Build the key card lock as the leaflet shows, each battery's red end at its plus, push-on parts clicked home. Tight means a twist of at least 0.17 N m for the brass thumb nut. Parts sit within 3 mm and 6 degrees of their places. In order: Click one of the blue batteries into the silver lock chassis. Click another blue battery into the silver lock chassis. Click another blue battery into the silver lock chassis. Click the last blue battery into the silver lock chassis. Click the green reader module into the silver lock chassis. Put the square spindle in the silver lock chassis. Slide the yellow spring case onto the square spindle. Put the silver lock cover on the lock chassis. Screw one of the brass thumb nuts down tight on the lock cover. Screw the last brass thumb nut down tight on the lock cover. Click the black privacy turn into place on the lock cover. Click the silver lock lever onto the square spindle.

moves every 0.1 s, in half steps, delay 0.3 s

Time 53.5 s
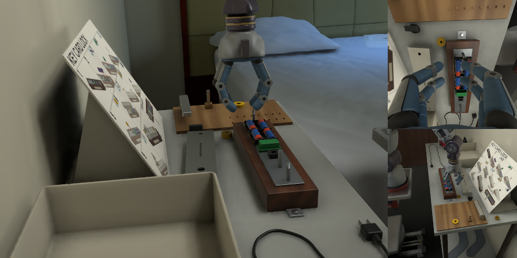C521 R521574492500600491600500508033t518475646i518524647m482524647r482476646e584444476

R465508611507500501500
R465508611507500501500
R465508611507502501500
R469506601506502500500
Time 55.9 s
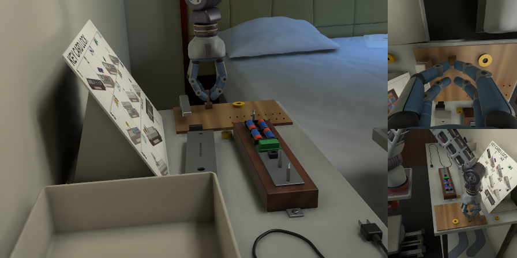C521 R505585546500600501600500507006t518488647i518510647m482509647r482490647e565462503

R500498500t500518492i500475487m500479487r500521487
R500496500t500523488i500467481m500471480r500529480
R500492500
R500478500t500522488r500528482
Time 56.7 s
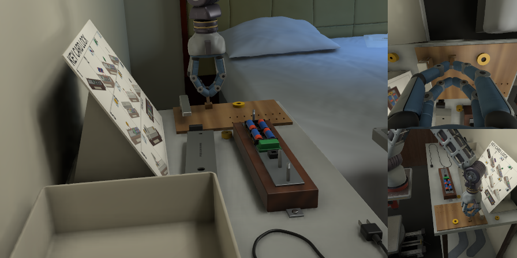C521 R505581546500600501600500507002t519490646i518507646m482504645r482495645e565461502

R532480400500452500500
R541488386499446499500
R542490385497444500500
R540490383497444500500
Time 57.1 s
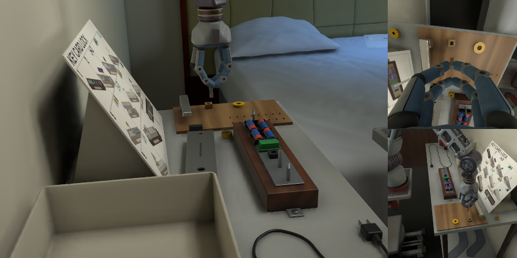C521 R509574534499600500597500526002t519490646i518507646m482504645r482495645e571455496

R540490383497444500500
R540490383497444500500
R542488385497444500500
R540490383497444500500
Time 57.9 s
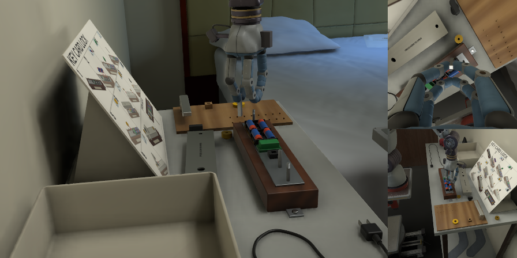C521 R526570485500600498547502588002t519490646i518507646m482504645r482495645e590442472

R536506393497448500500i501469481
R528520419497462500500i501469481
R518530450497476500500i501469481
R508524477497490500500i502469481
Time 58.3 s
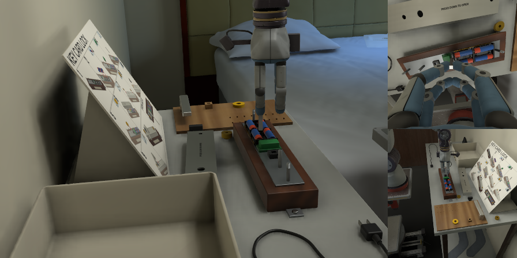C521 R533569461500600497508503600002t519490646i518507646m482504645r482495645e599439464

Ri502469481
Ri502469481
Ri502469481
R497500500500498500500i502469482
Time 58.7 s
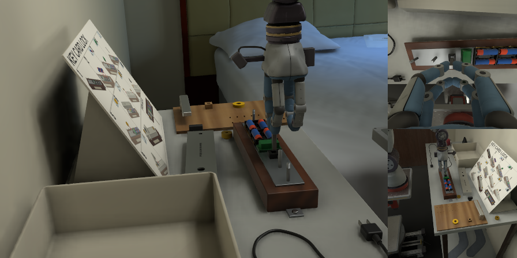C521 R537573452501600496492504600002t519490646i518507646m482504645r482495645e598439461

R497502500503494500500i502469482
R497504500507492498500i502469482
R500508500506494500500i502469481
R500512500i502469481
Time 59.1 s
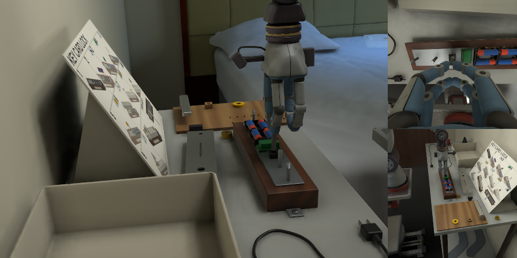C521 R537573452501600496492504600002t519490646i518507647m482504645r482495645e598439461

Ri502469481
Ri502469481
Rt499523487i502469481
Ri502469481
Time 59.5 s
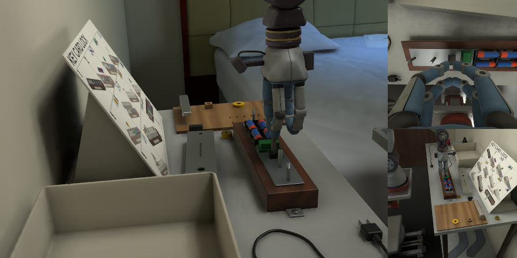C521 R536575452501600499488501599002t519490646i518507647m482504645r482495645e596440460

Ri502469481
R500504500t500522488i502469481
R500506500i502469481
R500508500i502469481
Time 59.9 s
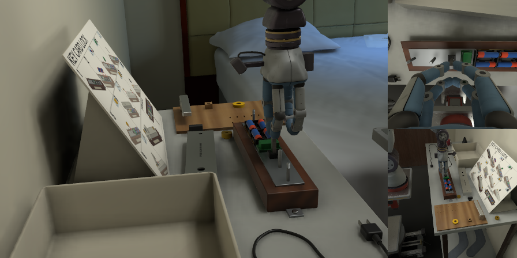C521 R536575452501600499488501599001t518490646i518507647m482504645r482495645e596440460

R500506500i502469481
R500504500i502469481
Ri502469481
Ri502469481
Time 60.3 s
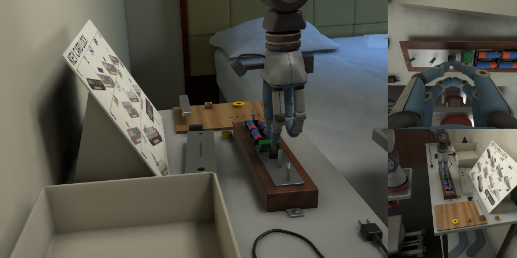C521 R536576452501600499488501599002t518490646i518507647m482504645r482495645e595440460

Ri502469481
Rt500517492i502476487m500478488r500521488
R500502500t500506498i501491497m500492497r500508497
Rt500499500i500500501m500501500r500500501
R500502500i500501500r500499500
R500504500t500500499m500500499
Rt500500499i500500499m500500499r500499499
R500500500t500497499i500502499m500502499r500498499
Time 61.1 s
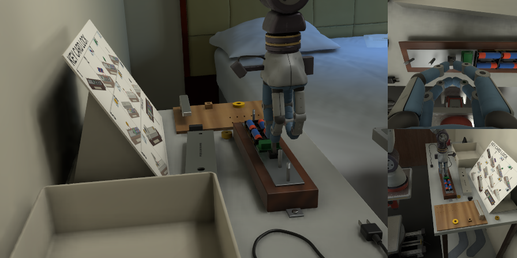C521 R536577452501600499488501599004t518489647i518508648m482506646r482494646e594440460

R500496500t500493500i500508499m500508500r500493500
R500492500i500508500m500509501r500492501
R500484500t501497501i500506500
R500474500t501501501i500502500r500496501
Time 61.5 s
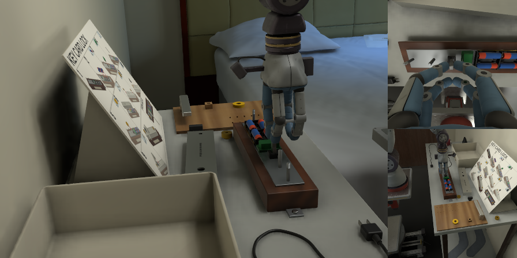C521 R536577452501600499488501599007t518487646i518510647m482507645r482492645e594440460

R500462500
R500456500m500501500
R500468500
hold
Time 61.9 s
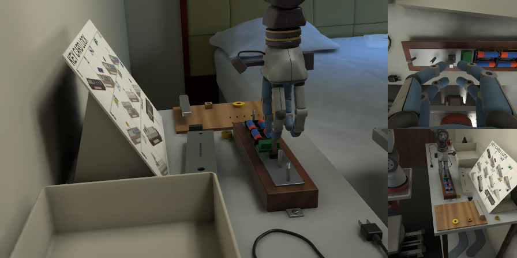C521 R537574452501600499488501599020t518482647i518517647m482516646r482484646e597440460

hold
hold
Rm500501500r500499500
Rt500492503i500508503m500509503r500491503
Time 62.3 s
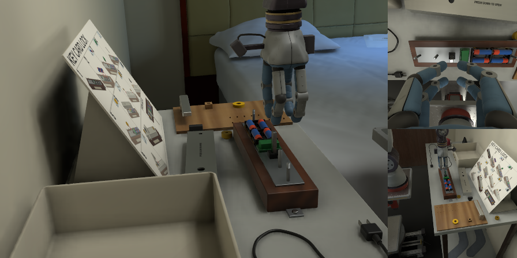C521 R537568452501600499488501599018t519483647i518517647m482516646r482484647e603439461

Rt500474505i500526505m500527505r500473505
Rt500456502i500544502m500545502r500455502
Rt500458497i500547497m500547497r500453497
Rt500469495i500533495r500467495
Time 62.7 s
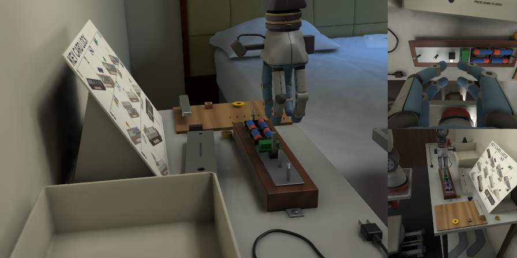C521 R537568452501600499488501599022t519481648i518519647m482519647r482481647e603439461

Rm500516496
hold
hold
R497488511500494500500t500505500i500499500m500499500r500501500
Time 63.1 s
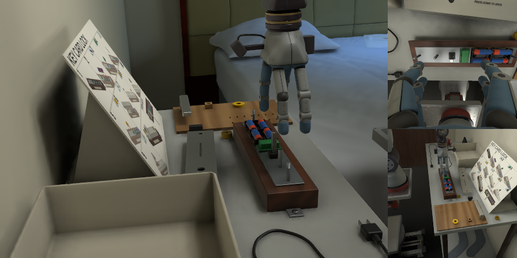C521 R537568452501600499488501599120t519432648i518568649m482568648r482431649e603439461

R496478527500490500500t500511500i500495500m500495500r500505500
R492486551500482500500t500512500i500492500m500492500r500508500
R488504572500474500500t500509499i500490499m500490499r500510499
R487516582500470500500t500506499i500490499m500490499r500510499
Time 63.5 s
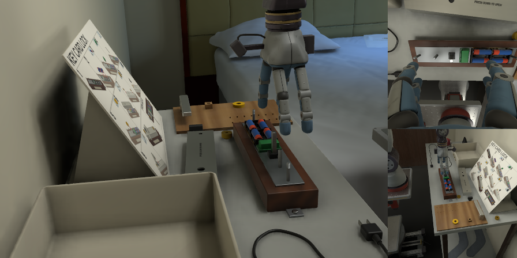C521 R536567453501600499487501599126t519427647i518573647m482573647r482426647e603438461

R489520584500470500500t500505499i500490499m500490499r500510499
R489522584501470501500t500504500i500490500m500490500r500510500
R487522582501470501500t500505500i500490500m500489500r500510500
R487520582501470501500t500506500i500489500m500489500r500511500
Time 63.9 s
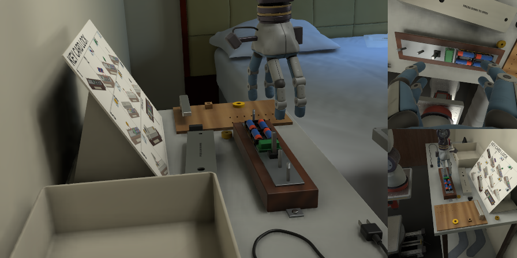C521 R534567466501600499470501595104t519441647i518561647m482561647r482438647e602439464

R487522582501470501500t500507500i500489496m500488496r500511497
R487522582501470501500t500508500i500488491m500488491r500511492
R487522582500470500500t500508498i500489487m500489487r500511488
R487520582500470500500t500508495i500490488m500490488r500510487
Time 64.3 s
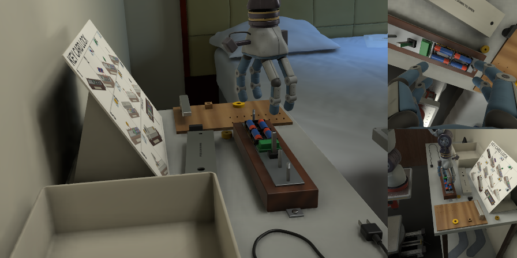C521 R532571484501600499450501587086t519447646i518549646m482548646r482451647e595440469

R489522581501470501500t500508491i500496493m500497493r500504493
R487522582501470501500t500508489i500496497m500497497r500504496
R487522582501470501500t500509489i500498499
R487520582500470500500t500507497i500497499m500497499r500503498
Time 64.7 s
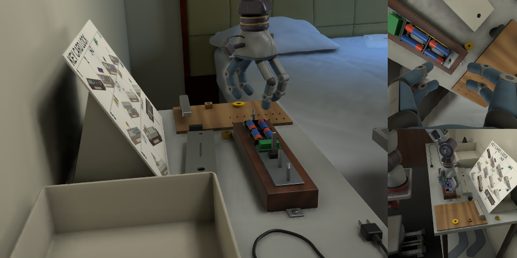C521 R530576501501600498433502574059t519458644i518533634m482533634r482466635e588443477

R487520582500470500500t500505502i500490496m500489496r500510496
R489522584501470501500t500497501i500499500m500499500r500501500
R490522582501470501500t500500496i500502501m500502501
R489524581501472501500t500501496
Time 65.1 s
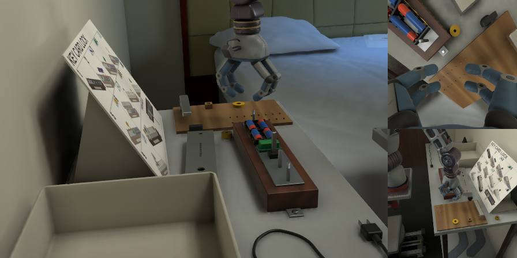C521 R527580518500600498418501558045t519469632i518530631m482530630r482470631e581447487

R487528577500472500500
R490530565500476500500r500499500
R492530548501482501500
R496518527
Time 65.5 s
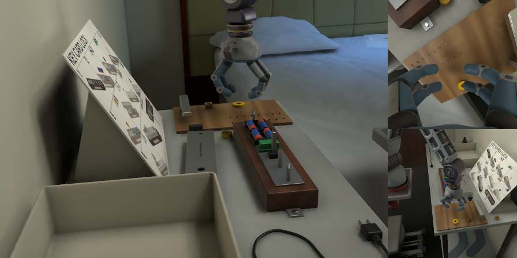C521 R525585536500600498408501539043t519469631i518528630m482528630r482472630e576453497

hold
R500500500500500500500
hold
hold
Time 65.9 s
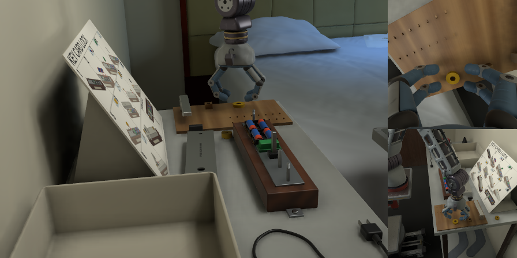C521 R524590546500600498403500526043t519470631i518529631m482529630r482471631e572458505

R500514500
R500528500
R500532500
R500524500
R500518500
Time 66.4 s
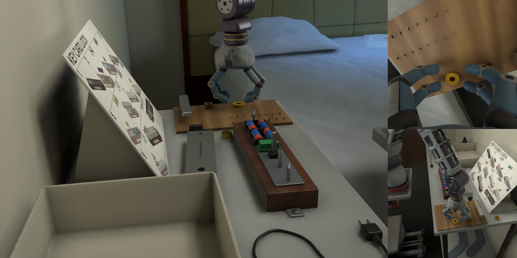C521 R524592546500600498403500526043t519470631i518529631m482529630r482471631e572459506

R500510500
R500504500
hold
hold
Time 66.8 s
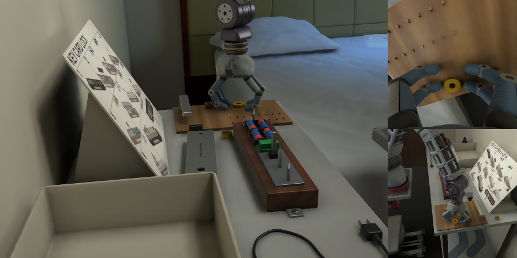C521 R524597546500600498403500526043t519470631i518529631m482529630r482471630e569461508

Rt500504500i500497500m500497501r500503501
Rt500506500i500495500m500495501r500505501
Ri500495500r500505500
Ri500495500m500495500r500505500
Rt500502500i500495500m500495500r500505500
hold
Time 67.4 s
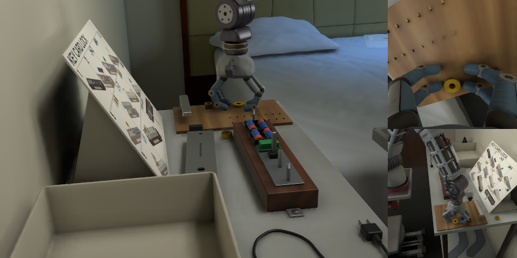C521 R524597546500600499403500526037t519474631i518527631m482527630r482473631e569461508

Rt500503500i500498500
Rt500499499i500498499m500498499r500502499
Rt500501499i500495498m500495498r500506498
Rt500503498i500492496m500491496r500509496
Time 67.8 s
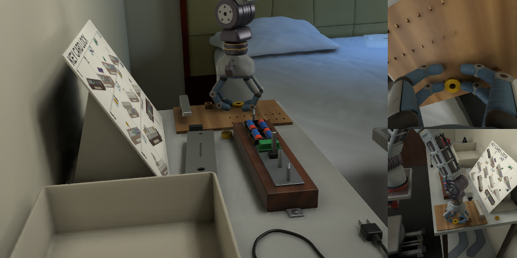C521 R524597546500600499403500526028t519477631i518521631m482522630r482478630e569462508

Rt500505498i500492496m500490496r500511496
Rt500503498m500490496r500510496
Rt500499502i500507504m500499501r500501501
hold
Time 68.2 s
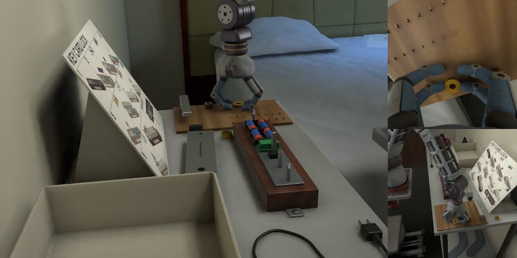C521 R524597546500600498403500526019t519480629i518515628m482521630r482479630e569462508

Rm500499501
R501490499i500503501
R501468496500498500500m500498500
R502448477500496500500m500497500
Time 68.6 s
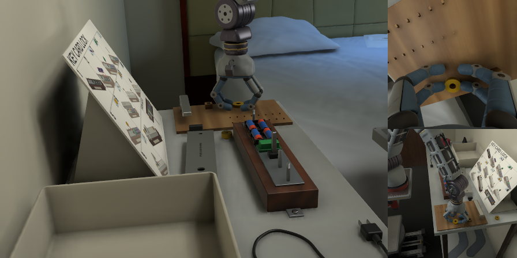C521 R524597546500600499403500526022t519480630i518519630m482522631r482478631e569462508

R505438446500494500500
R507442415500492500500m500496499r500503499
R510458395500490500500
R514474385499488499500
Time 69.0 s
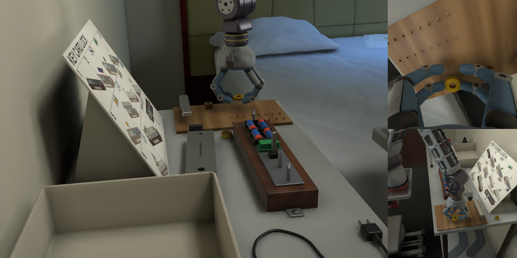C521 R524590543500600499403500524025t519480631i518520631m482522632r482478631e572458505

R514480382497488500500r500504499
R512480381497488500500m500496498
R512480381500490500500
R512482381500488500500r500504498
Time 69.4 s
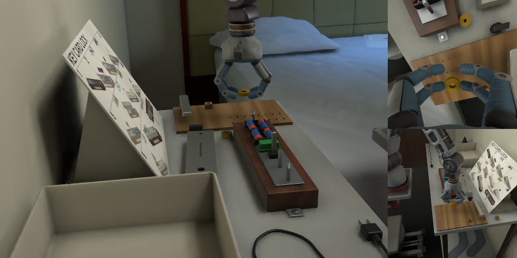C521 R526582521500600499401500517025t519480631i518520631m482522632r482478631e579449490

R512482381497488500500m500496498r500505498
R512482381497488500500
R512482381499488499500m500495498r500505498
R511482382499488499500
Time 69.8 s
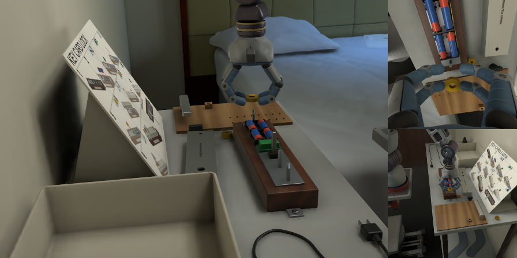C521 R528578496500600499400500509025t519480631i518520631m482521631r482478631e586444477

R511482382497488500500m500495498
R512484384499490501500r500506498
R511492385499490499500m500495497r500506497
R510506404499490499500
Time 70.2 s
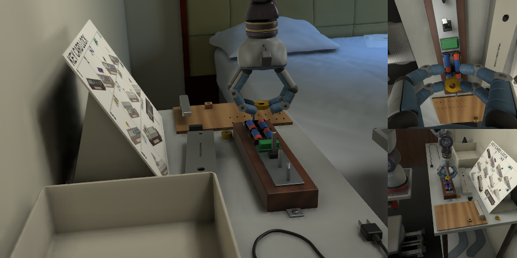C521 R531574471500600499400500500025t519480631i518520631m482521631r482478631e592441467

R506524433497492500500
R502526463m500494498
R500514486
Rr500506498
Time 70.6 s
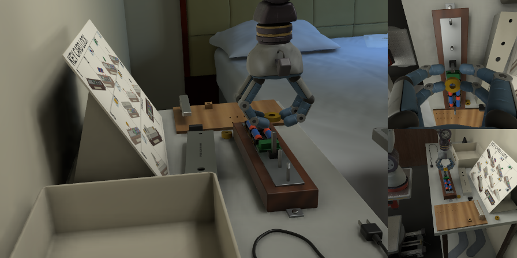C521 R533573449500600499400500493025t519480631i518520631m482522630r482479631e595440460

R500500500
Rm500493498
hold
R499502499
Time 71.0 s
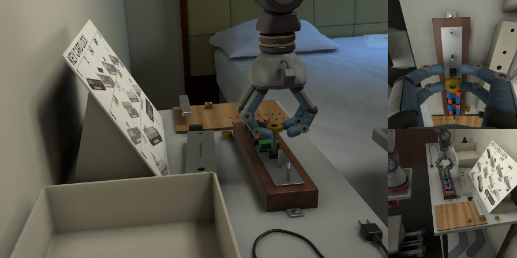C521 R533576446500600498400500492025t519480631i518520631m482522631r482479631e592441458

R499506499
R499508499r500507497
R500508500m500493497
R500506500
R500504500
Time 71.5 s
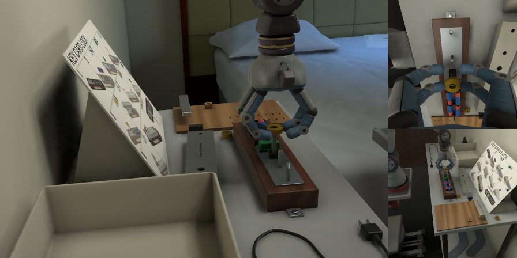C521 R533577446500600498400500492025t519480631i518520631m482521631r482479631e592441458

R500502500m500492497
hold
hold
R500504500
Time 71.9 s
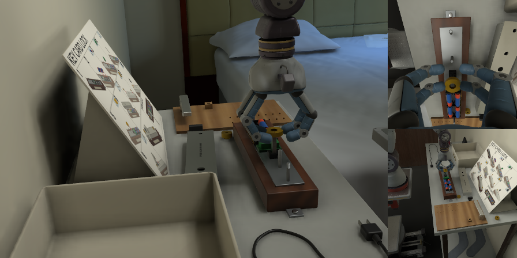C521 R533578446500600498400500492025t519480631i518520631m482521631r482479631e591441458

R500506500
R500510500r500508497
R500512500
R500518500m500492497
R500522500
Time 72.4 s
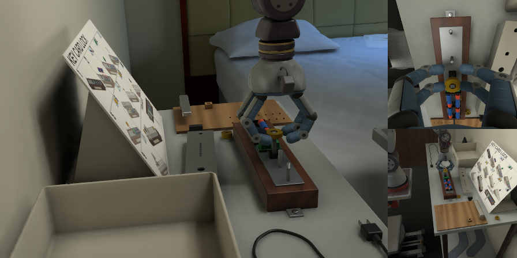C521 R533579446500600498400500492025t519480631i518520631m482521631r482479631e590442458

R500524500
R500524500
R500520500m500491497
R500512500
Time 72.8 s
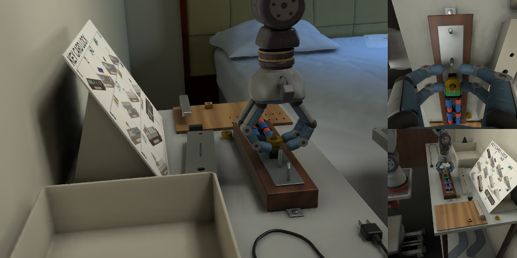C521 R533583446500600498400500492025t519480631i518520631m482521631r482479631e587443457

R500508500
hold
R500502500
Rr500509497
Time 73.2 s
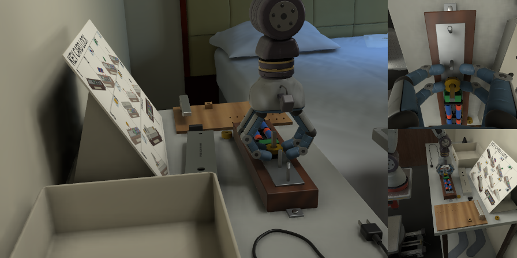C521 R533586446500600498400500492025t519480631i518520631m482521631r482479631e583444456

Rm500491496
hold
Rm500499500r500501500
Rt500494506i500506506m500506506r500495506
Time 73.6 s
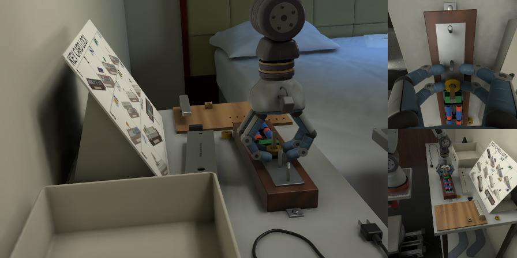C521 R533587446500600498400500492025t519480631i518520631m482521631r482479631e582444456

Rt500479515i500523515m500522515r500479515
R500502500t500459516i500541516m500540516r500460516
Rt500457509i500545509m500544509r500456509
Rt500469501i500531501r500466502
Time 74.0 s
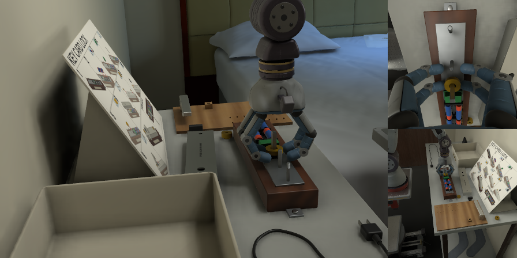C521 R533587446500600498400500492032t519476635i518524635m482525635r482475635e582444456

Rt500485498i500515498m500516498r500484498
hold
Rr500498499
R500496500t500505500i500499500m500499500r500501500
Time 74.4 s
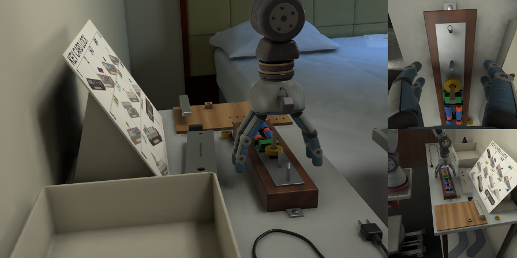C521 R533587446500600498400500492125t519430647i518571647m482571648r482429648e582444456

R500476500t500510500i500495500m500495500r500504500
R496454501t500512500i500492500m500492500r500508500
R483430506t500510499i500490499m500490499r500510499
R463420512501502499500t500507499i500490499m500490499r500510499
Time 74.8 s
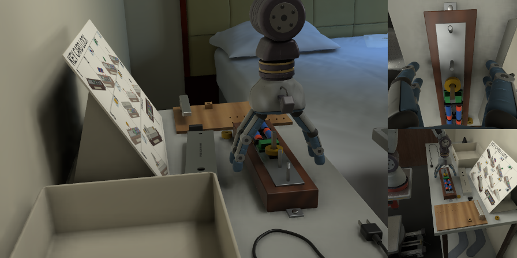C521 R533586446500600498400500492126t519430647i518573647m482573647r482428647e582444456

R435432521503506500500t500505500i500490500m500490500r500510500
R410462527503508500500t500504500i500490500m500490500r500510500
R396494533501508499500t500504500i500495500m500495500r500505500
R397518534503508500500t500505500i500495500m500496500r500505500
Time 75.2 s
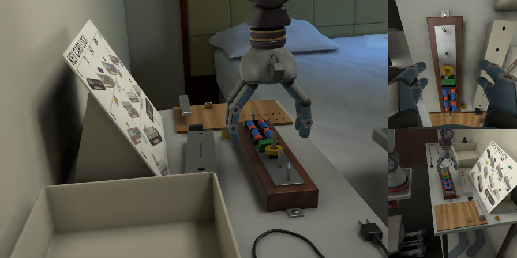C521 R527572448500600498400500493101t519443646i518560646m482560647r482440647e592441459

R410548530501506501500t500498500m500498500
R428568522501504501500t500500501i500490500m500490500r500510500
R455572515501504501500t500499500i500498500m500498500r500502500
R479560507t500504500m500499500
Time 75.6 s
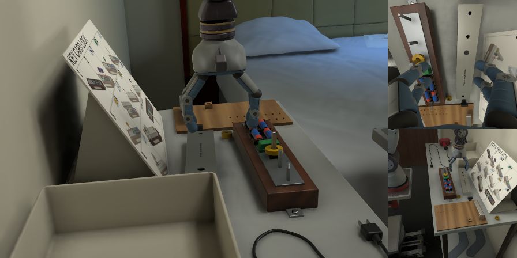C521 R507571455501600500400501499088t519448646i518552647m482553647r482448647e579445460

R493536502t500504500m500502500
hold
hold
hold
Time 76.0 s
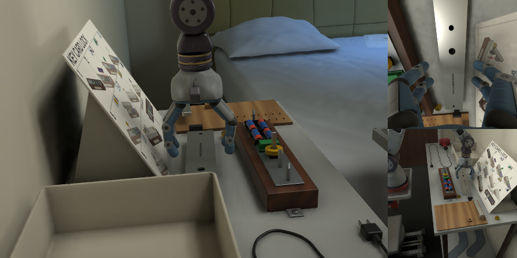C521 R498585458501600500400501501084t519448647i518549647m482549647r482451647e564453460

R501514499t500502500i500498500m500499500r500502500
R501526499499498501500t500506500i500495500m500495500r500505500
R501530499t500509500i500491500m500492500r500508500
R501524501t500510500i500489500m500489500r500510500
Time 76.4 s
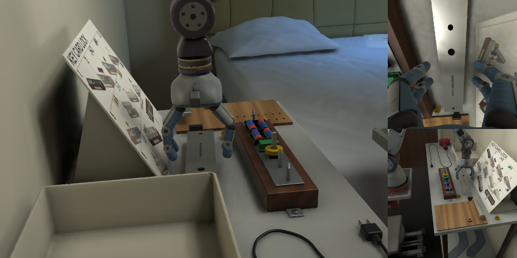C521 R498586458500600500400500501083t519450647i518549647m482549647r482451647e563454460

R500516500t500508500i500489500m500489500r500511500
R500508500t500507500i500494500m500490500r500511500
R500504500i500495500m500495500r500505500
Rt500505500i500499500m500500499r500500499
